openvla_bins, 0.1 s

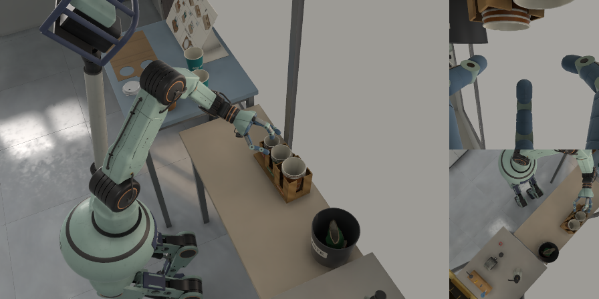R 171 -43 1601, 87 48 -10, 49 -87 4, 63, tips 0 -56 147, 49 29 147, 5 -2 135. Base. Camera 1437, -6 -63 -77

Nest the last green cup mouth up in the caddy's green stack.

114 127 118 128 128 128 112 128 128 128 128 128 128 128 128 128 128 128 128
